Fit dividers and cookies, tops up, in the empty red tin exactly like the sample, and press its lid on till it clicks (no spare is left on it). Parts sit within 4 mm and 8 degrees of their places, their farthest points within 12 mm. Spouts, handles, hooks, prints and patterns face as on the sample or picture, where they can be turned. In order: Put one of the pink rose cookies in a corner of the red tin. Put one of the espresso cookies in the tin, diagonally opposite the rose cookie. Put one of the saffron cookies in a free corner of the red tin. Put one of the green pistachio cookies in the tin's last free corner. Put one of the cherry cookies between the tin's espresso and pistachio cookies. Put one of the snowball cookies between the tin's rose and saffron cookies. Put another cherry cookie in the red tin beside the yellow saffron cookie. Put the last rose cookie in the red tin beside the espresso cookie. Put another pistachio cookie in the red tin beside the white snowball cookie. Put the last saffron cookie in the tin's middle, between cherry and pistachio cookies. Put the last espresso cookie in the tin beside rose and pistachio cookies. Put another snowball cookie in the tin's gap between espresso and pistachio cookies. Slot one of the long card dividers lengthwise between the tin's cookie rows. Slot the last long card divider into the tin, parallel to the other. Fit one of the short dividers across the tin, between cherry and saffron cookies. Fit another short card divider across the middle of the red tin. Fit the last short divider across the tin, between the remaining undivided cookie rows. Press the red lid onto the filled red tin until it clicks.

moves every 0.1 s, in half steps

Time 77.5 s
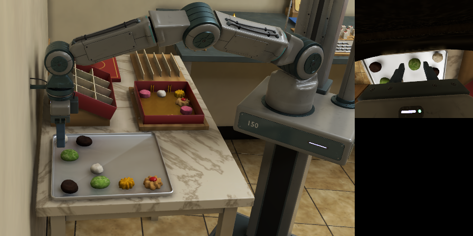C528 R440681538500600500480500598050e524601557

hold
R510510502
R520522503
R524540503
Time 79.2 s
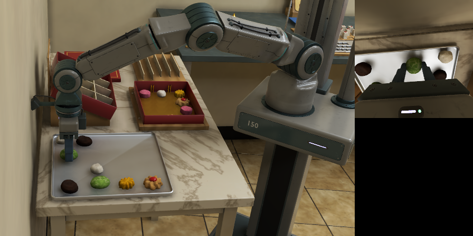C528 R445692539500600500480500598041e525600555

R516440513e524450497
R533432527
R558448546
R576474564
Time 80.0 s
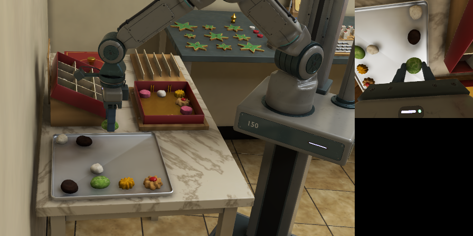C528 R472680562499600500480500598041e542569561

R571500586
R567500588
R565498590
R561498592e519466543
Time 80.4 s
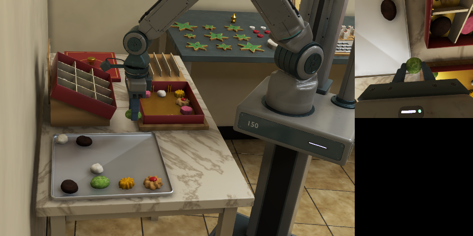C528 R486680581499600500480500598041e547559571

R557500596e516472546
R553500596e512476550
R549500598e508478554
R547500600e506482554
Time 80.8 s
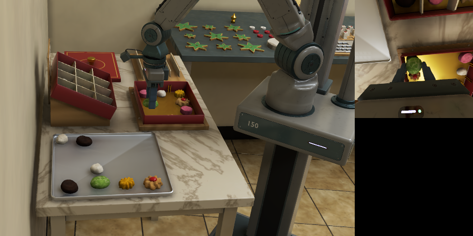C528 R498680603499600500480500598041e550554582

R543500601e504486554
R539498601e502490556
R535498597e500492554
R531500589e498496548
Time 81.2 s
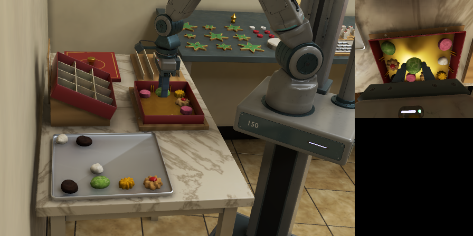C528 R506680624500600500480500598041e551551594

R520500567500502500500e497500536
R513500542e499502522
R507500520500500500500e500502510
R502500508
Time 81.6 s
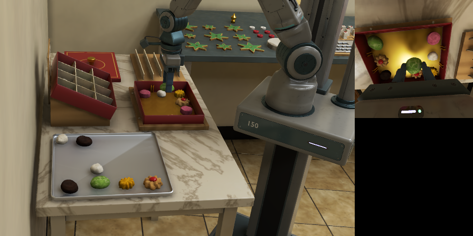C528 R509680632500600499480500598041e550551599

hold
hold
hold
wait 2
R498516504
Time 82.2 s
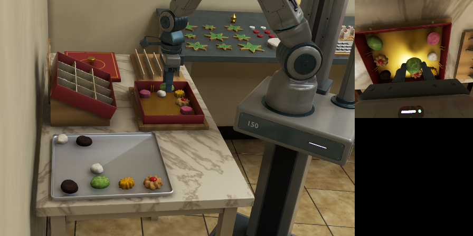C528 R509680632500600500480500598041e550551599

R496532506502500500500
R498546504
R500552500
R502546500
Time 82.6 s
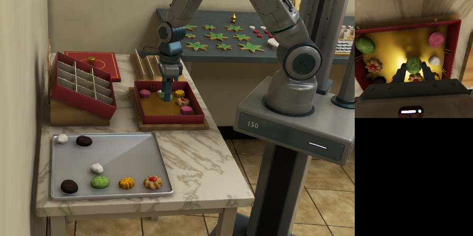C528 R508691633500600500480500598041e544556602

R500534500
R500520500
R500510500
hold
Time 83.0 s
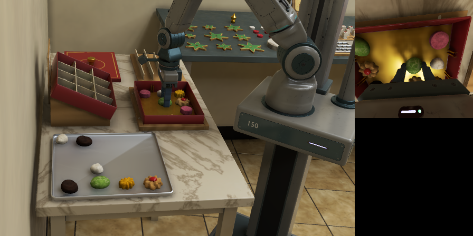C528 R508694633500600500480500598041e540559604

R500500500
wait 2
R500500500500500500508
R500496500
R500482500
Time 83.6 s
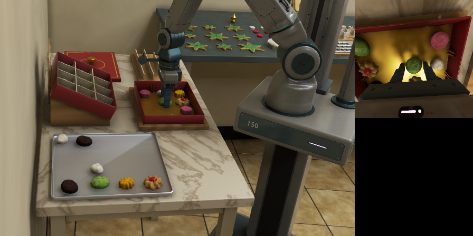C528 R508694633500600500480500598049e541559604

R500464498
R498440490
R495426474
R488442440
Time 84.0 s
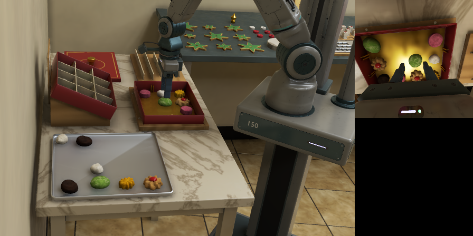C528 R508683630499600500480500598049e549552599

R481472411
R476492395
R474500391500500500497
R476502391500500500496
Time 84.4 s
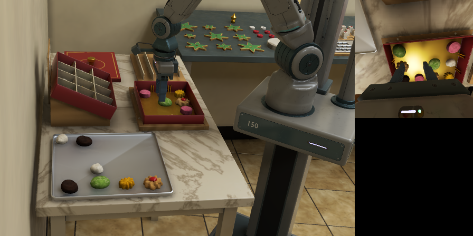C528 R503679609500600501480499598047e553551587

R476502393
R476504393
R476504393e502516440
R476504393e504518440
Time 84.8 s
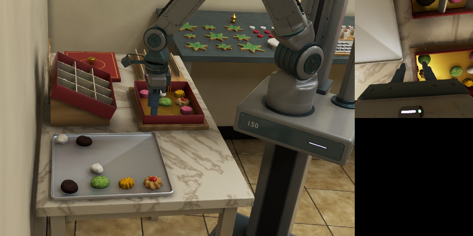C528 R498680586500600501480499598045e553553574

R474502393e504520444
R474502393e502522446
R476502393e502524446
R476504391
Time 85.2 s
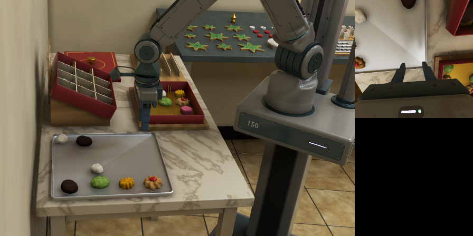C528 R492680563500600501480499598045e554558562

R474504393
R474502393
R476502393
R476502393
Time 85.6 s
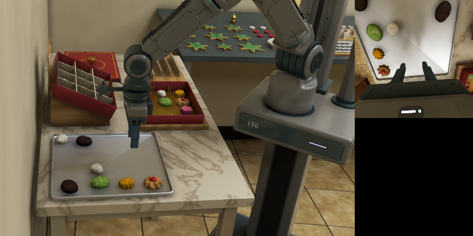C528 R487681539500600501480499598045e554565551

R476504393
R477504397
R479502407
R486502430
